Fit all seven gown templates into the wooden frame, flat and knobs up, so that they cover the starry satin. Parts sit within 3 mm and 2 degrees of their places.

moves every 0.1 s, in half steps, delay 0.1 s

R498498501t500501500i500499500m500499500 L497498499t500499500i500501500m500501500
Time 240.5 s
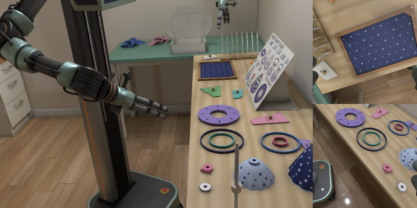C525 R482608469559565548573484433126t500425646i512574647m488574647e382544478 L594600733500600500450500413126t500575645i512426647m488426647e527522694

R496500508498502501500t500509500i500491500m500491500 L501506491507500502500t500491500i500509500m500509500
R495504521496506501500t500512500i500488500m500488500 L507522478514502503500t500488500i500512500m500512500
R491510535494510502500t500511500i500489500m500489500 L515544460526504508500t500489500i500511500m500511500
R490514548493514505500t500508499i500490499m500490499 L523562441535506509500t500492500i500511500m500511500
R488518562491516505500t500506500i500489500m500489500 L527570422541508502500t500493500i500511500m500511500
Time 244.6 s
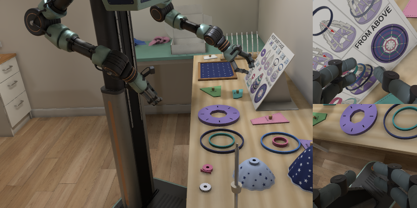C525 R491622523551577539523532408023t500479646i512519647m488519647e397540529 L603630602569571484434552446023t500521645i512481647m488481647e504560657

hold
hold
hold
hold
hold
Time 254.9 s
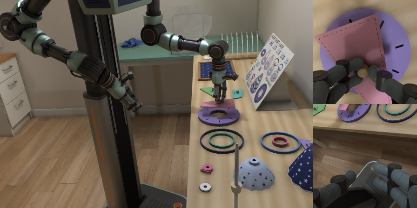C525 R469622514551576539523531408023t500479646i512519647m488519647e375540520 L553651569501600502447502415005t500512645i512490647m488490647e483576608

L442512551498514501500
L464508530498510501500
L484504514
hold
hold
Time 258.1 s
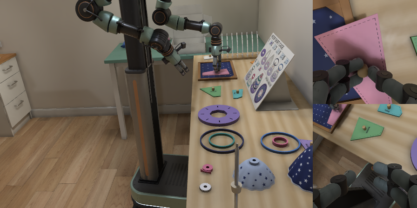C525 R521622603539577551547531417023t500479646i512519647m488519647e429540585 L575654684500600500462500407005t500512645i512490647m488490647e501573704

B502521509
B501511505
hold
hold
hold
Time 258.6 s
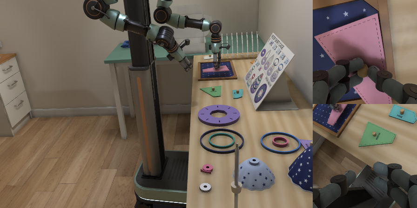C525 R524622611538577552548531418023t500479646i512519647m488519647e432540589 L576654693500600501464501407005t500512645i512490647m488490647e501573710

hold
hold
L501502504
L492514503501502502500
L485528501501504502500
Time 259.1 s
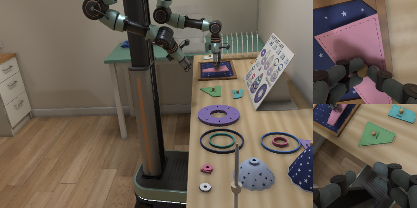C525 R524622610538577552548531418023t500479646i512519647m488519647e432540589 L576654693500600501464501407005t500512645i512490647m488490647e501573710

L485534501501504502500
L492530501
L498518501
hold
hold
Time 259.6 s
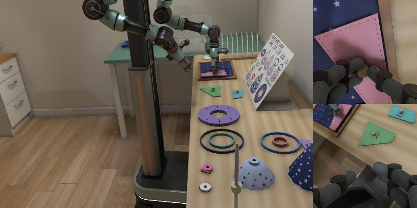C525 R524622610538576552548531418023t500479646i512519647m488519647e432540589 L573661693499600501462501407005t500512645i512490647m488490647e502574709

hold
hold
hold
L506484506500504500500
L514468516500508500500
L524448530498514501500
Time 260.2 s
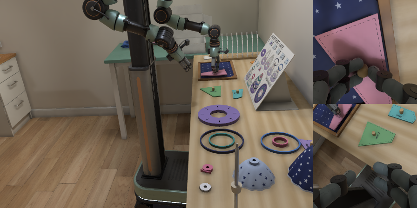C525 R524622610538576552549531418023t500479646i512519647m488519647e432540589 L575658694500600501460501408005t500512645i512490647m488490647e502573711

L525438534498516501500
L504446505500502500500
L479470471503486501500
L471518462503484501500
L482558475503490501500
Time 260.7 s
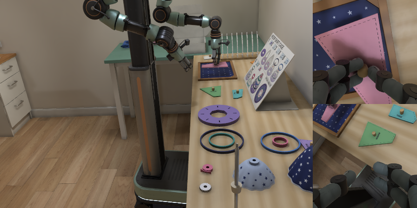C525 R524622611538577552549531418023t500479646i512519647m488519647e432540589 L574650694499600501461501408005t500512645i512490647m488490647e500573711

L492566490
L499550498
L501528502
hold
hold
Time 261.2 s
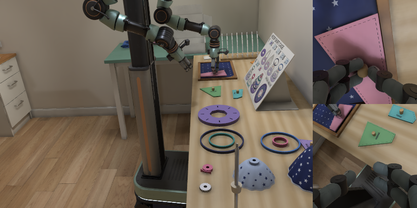C525 R524622610538577552548531418023t500479646i512519647m488519647e432540589 L573661692498600502463501407005t500512645i512490647m488490647e502574708

hold
hold
hold
L503504501
L503510501499500498500
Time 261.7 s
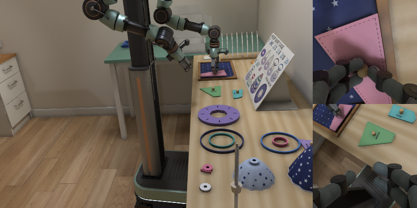C525 R524622610538576552549531418023t500479646i512519647m488519647e432540589 L573661692499600502462501407005t500512645i512490647m488490647e502574708

L502514499
L500514500
L499510498
L497504497
L495500498
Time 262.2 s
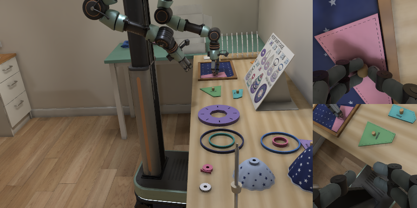C525 R524622610538576552549531418023t500479646i512519647m488519647e432540589 L573664692499600502463501407005t500512645i512490647m488490647e503574708

L495500498
hold
L499500498
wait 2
L500500500t500497499i500502500
Lt500499500i500501500m500501500
Lt500501500i500499500m500499500
Lt500502500i500498500m500498500
Lt500504500i500496500m500496500
Lm500496500
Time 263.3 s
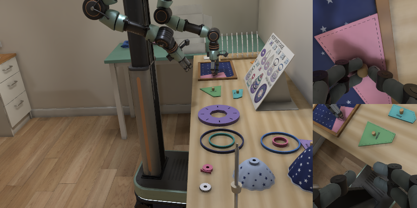C525 R524622610538576552549531418023t500479646i512519647m488519647e432540589 L572665692499600502463501407008t500513645i512488647m488489647e502574707

hold
Lm500498500
hold
hold
L501478502t500505500i500495500m500495500
L500456511502502495500
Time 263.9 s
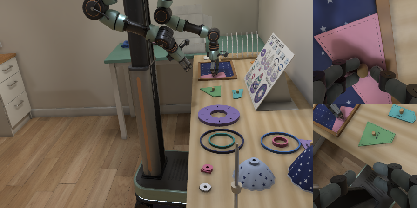C525 R524622610538576552549531418023t500479646i512519647m488519647e432540589 L572664692499600502462501407014t500516645i512485647m488485647e502574707

L499448543508508476500
L495452580514516457500
L494456606522522449500
L495462617528526449500
L499474621534528460500
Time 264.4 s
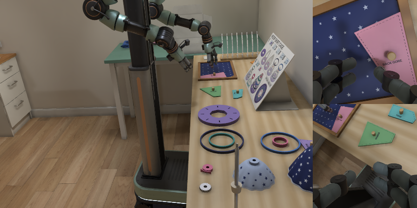C525 R523622610538576552549531418023t500479646i512519647m488519647e432540589 L572652709530595512455525414024t500521646i512480647m488480647e484562724

L502484623540528471500
L505496626545526484500
L506506623547524496500
L506512628548522504500
L506516630545522512500
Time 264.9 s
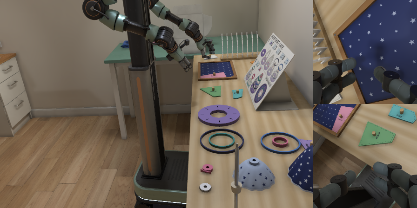C525 R523622610538576552549531418023t500479646i512519647m488519647e432540589 L574650742551579534444560443024t500521645i512480647m488480647e486553743

L507516625539520520500
L506516623534520524500
L506516621527520528500
L507514612519520529500
L505510590511516524500
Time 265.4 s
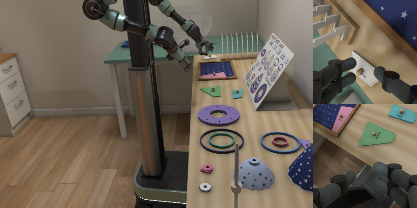C525 R523622611538576552549531418023t500479646i512519647m488519647e432540589 L575654775544576547424560475024t500521645i512480647m488480647e499549756

L502508565507510519500
L501502532503504509500
L501498508
hold
hold
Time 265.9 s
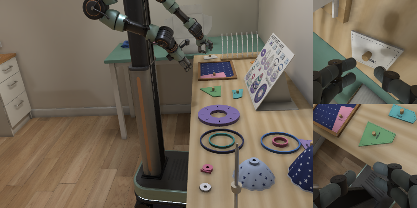C525 R524622611538577552549531418023t500479646i512519647m488519647e432540589 L576656787539578548417552483024t500521645i512480647m488480647e503548760

hold
hold
L501498497
L502498495
hold
hold
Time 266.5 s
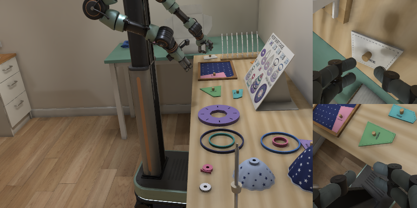C525 R524622611538577552549531418023t500479646i512519647m488519647e432540589 L576656787539578548417553482024t500521645i512480647m488480647e503548759

hold
L505502507489500510500
L509504514477500519500
L514504516472500523500
L514506516472500523500
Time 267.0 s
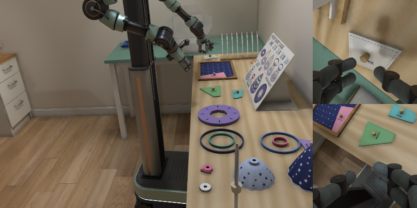C525 R523622610538576552549531418023t500479646i512519647m488519647e432540589 L577657788532586540413543478024t500521645i512480647m488480647e509544764

L516506515472500523500
L514506514471500525500
L511508513469500526500
L511510513468500524500
L509518507470500524500
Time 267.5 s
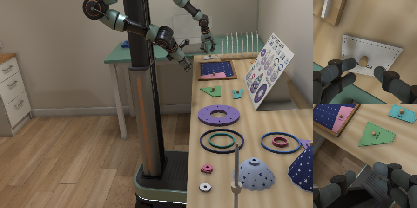C525 R524622611538577552549531418023t500479646i512519647m488519647e432540589 L580659792512598516406516470024t500521645i512480647m488480647e522545766

L507526502473500520500t500496500i500504500m500504500
L503528497483500512500t500497499i500504499m500503499
L500526494t500496500i500505500m500504500
L497514497t500495500i500506500m500505500
L497502499i500505500
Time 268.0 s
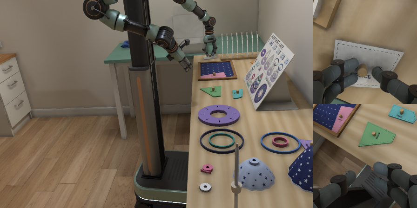C525 R524622611538577552548531418023t500479646i512519647m488519647e432540589 L581666792500600500405500468016t500517645i512484647m488483647e533553759

Lt500495500i500506500m500505500
L499498498500500500500t500495500i500506500m500506500
Lt500495500i500506500m500506500
Lt500499500i500501500m500501500
Lt500497498i500503498m500503498
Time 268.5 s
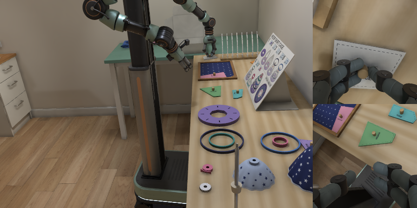C525 R524622611538577552548531418023t500479646i512519647m488519647e432540589 L581666793500600500405500468005t500512646i512491647m488489647e533553759

Li500502498
Lt500495498i500504498m500505498
Li500503499
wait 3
L499494498
L499478498
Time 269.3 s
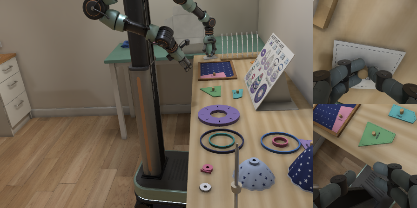C525 R524622611538577552548531418023t500479646i512519647m488519647e432540589 L581666792500600500405500468004t500512645i512492647m488489647e533553759

L498460494
L488450472500494500500
L477448447501486502500
L470452417501478502500
L474456392501468502500
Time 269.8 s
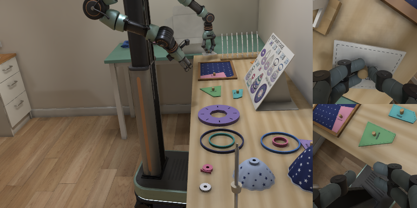C525 R524622611538577552549531418023t500479646i512519647m488519647e432540589 L577655783499600501408499460004t500512645i512492647m488489647e522540769

L485462376500458500500
L501468372500448500500
L519478376497440499500
L536486381497430499500
L553500400499424498500
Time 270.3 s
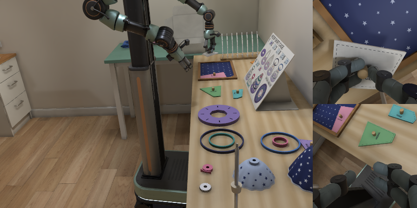C525 R524622611538577552549531418023t500479646i512519647m488519647e432540589 L578648752499600500437500422004t500512645i512492647m488489647e517542767

L569518426499422498500
L579540454499424498500
L579554484500432500500
L562554501500450500500
L539542507500470500500
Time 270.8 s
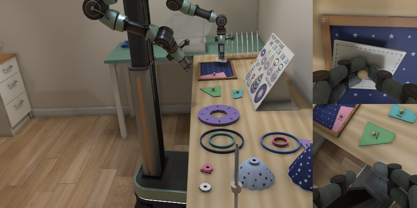C525 R524622610538577552548531418023t500479646i512519647m488519647e432540589 L596658742499600500493499400004t500512645i512492647m488489647e526563748

L517526507500486500500
L505508502502494499500
hold
hold
hold
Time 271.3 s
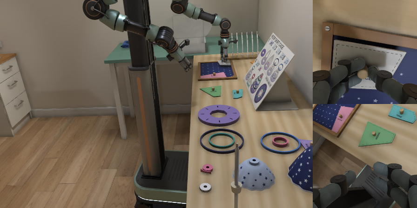C525 R524622610538576552548531418023t500479646i512519647m488519647e432540589 L598662742499600500500500400004t500512645i512492647m488489647e529565745

hold
hold
L501498502
hold
hold
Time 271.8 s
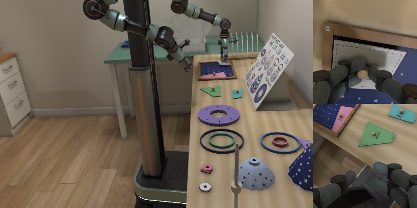C525 R524622610538577552549531418023t500479646i512519647m488519647e432540589 L598662743499600500500500400004t500512645i512492647m488489647e529565745

hold
L503502501502500499500
L503506501
L502512499502500499500
L500514500
L501510502
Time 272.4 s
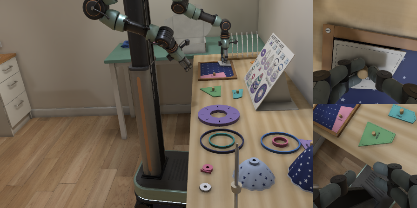C525 R524622610538577552549531418023t500479646i512519647m488519647e432540589 L599664743500600501500501400004t500512645i512492647m488489647e530566743

L503504501
L504500501
L503500503
hold
hold
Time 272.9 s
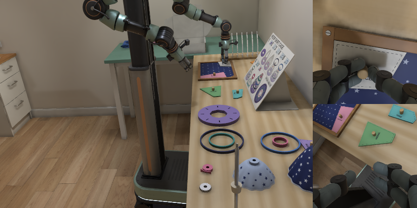C525 R524622610538576552549531418023t500479646i512519647m488519647e432540589 L599665744500600501500501400004t500512645i512492647m488489647e531566743

L500500500
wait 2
Lt500496499i500501500m500504499
Lt500499500m500501500
Lt500501500i500499500m500499500
Lt500502500i500498500m500498500
Lt500503500i500496500m500496500
Lt500504500i500495500m500496500
hold
Lt500501500i500496500
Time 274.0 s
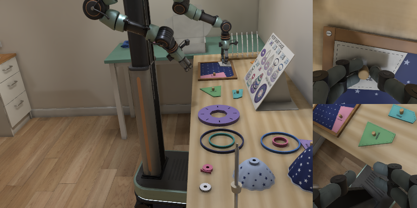C525 R524622610538577552548531418023t500479646i512519647m488519647e432540589 L599665744500600501500501400012t500516646i512488647m488485647e531566743

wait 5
L499498498
hold
hold
L499480498t500503500i500496500m500497500
L501460496501500496500t500505500i500495500m500496500
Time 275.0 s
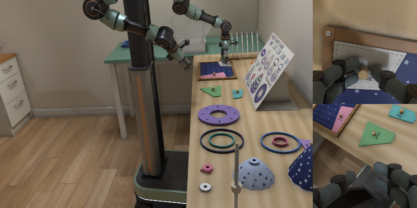C525 R524622610538577552548531418023t500479646i512519647m488519647e432540589 L599664744500600501500501400016t500517646i512484647m488483647e530566743

L507448483507496478500
L514448467512490457500
L523450453510486439500
L532454446506482430500
L540466445498480430500
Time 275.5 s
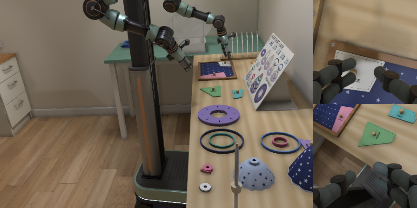C525 R524622611538577552549531418023t500479646i512519647m488519647e432540589 L605651736537592510511506401024t500521646i512480647m488480647e513563746

L545476448491482435500
L542486457487486447500
L535492466488490460500
L520496480492496477500
hold
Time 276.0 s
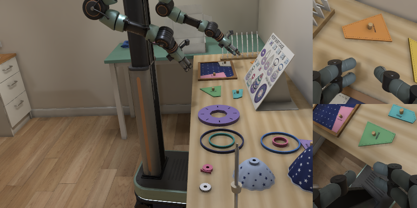C525 R524622610538576552548531418023t500479646i512519647m488519647e432540589 L615647725571570508522489403024t500521646i512480647m488480647e506567736

hold
hold
hold
B501500500
B508504500
B522512500
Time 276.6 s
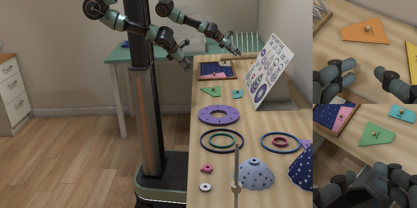C525 R524622610538576552549531418023t500479646i512519647m488519647e433540589 L615646725572569508522489403024t500521646i512480647m488480647e507567736

B535519500
B542523500
B541523500
B533518500
B517509500
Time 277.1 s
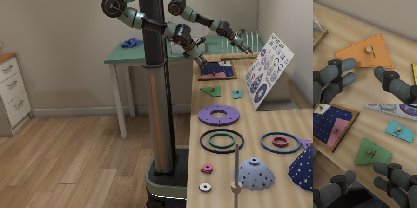C525 R548622617537577552548532418023t500479646i512519647m488519647e454541595 L639648732571570508522489403024t500521646i512480647m488480647e528567742

hold
hold
hold
hold
hold
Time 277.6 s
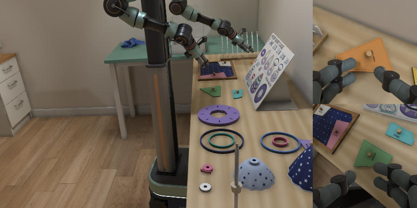C525 R545622616539576552549531418023t500479646i512519647m488519647e454540595 L636646731572569508522489403024t500521646i512480647m488480647e528567742

hold
hold
hold
hold
hold
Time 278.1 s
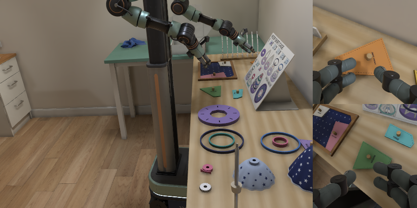C525 R547622617538576552548531418023t500479646i512519647m488519647e455540595 L638647732571570508522489403024t500521646i512480647m488480647e529567742

L509506497492492501500
L521518494481486500500
L531528491471478502500
L533534490467474501500
L530532489468474501500
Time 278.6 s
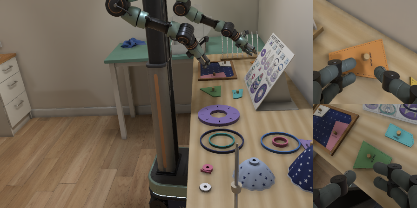C525 R547622617538577552548531418023t500479646i512519647m488519647e455540595 L643652730570571505535472410024t500521646i512480647m488480647e535570739

L521526493475478503500
L511514496485488501500
hold
hold
hold
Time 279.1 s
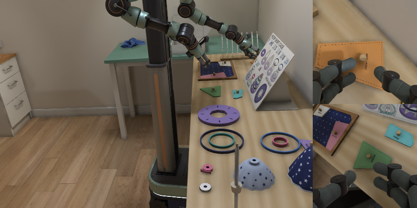C525 R547622617538576552549531418023t500479646i512519647m488519647e455540595 L646656729569572504544462418024t500521646i512480647m488480647e539572736

hold
hold
L501500502
hold
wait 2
L511500500499500515500
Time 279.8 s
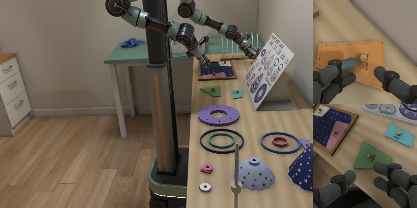C525 R547622617538576552548531418023t500479646i512519647m488519647e455540595 L646656729569572504544463418024t500521646i512480647m488480647e539572737

L522504503498500535500
L537506502497500550500
L543510501497500563500
L543510501496500565500
L537510502496500561500
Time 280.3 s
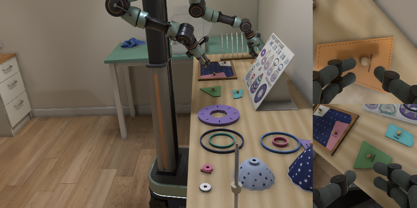C525 R547622617538577552548531418023t500479646i512519647m488519647e455540595 L654659730531595502556483419024t500521646i512480647m488480647e563572734

L522518501498500552500
L510524498497500544500t500495500i500504500m500504500
L499526496499500526500t500496499i500503499m500504499
L495526498500500511500t500496500i500503500m500505500
L494518500t500494500i500505500m500506500
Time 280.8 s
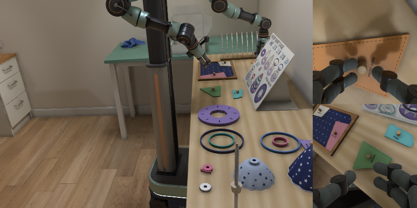C525 R547622617538577552548531418023t500479646i512519647m488519647e455540595 L656665730500600500558500419017t500518645i512483646m488484647e588566725

Lt500495500m500506500
Lt500495500i500505500m500506500
Lt500495500i500505500m500506500
Lt500497500i500505500m500506500
Lt500498499i500502499m500502499
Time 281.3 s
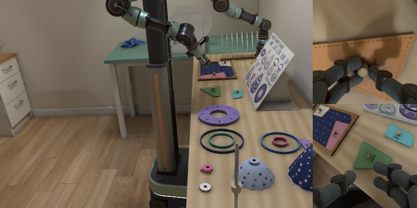C525 R547622617538577552548531418023t500479646i512519647m488519647e455540595 L656666730500600500559500419005t500512646i512487647m488491648e589566725

Lt500496498i500503498m500502498
hold
Lt500495498i500505498m500503499
Li500505499
hold
hold
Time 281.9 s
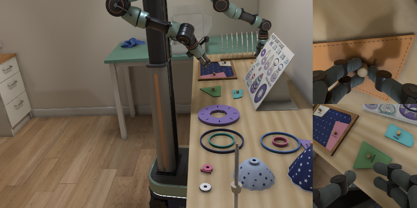C525 R547622617538577552548531418023t500479646i512519647m488519647e455540595 L656666730500600500559500419004t500511646i512488647m488492647e589566725

L497480499500502500500
L494460496500506500500
L479446484500522500500
L460438472501538502500
L441436462499552503500
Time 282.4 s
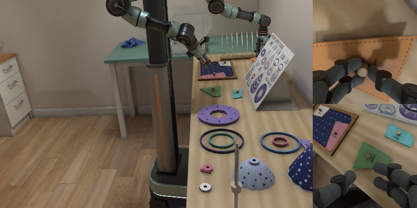C525 R547622617538577552548531418023t500479646i512519647m488519647e455540595 L652656727499600500546501411004t500511646i512488647m488493647e578570729

L427432456498564501500
L412438455498574501500
L398448460498578501500
L388462468498580501500
L380474475498580501500
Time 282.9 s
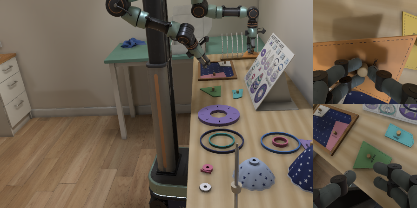C525 R547622617538576552549531418023t500479646i512519647m488519647e455540595 L628642717500600500483500402004t500511646i512488647m488493647e552573735

L379488482498576501500m500501500
L376502487499576503500
L378514491501574502500
L376524492500574500500
L383534493500572500500
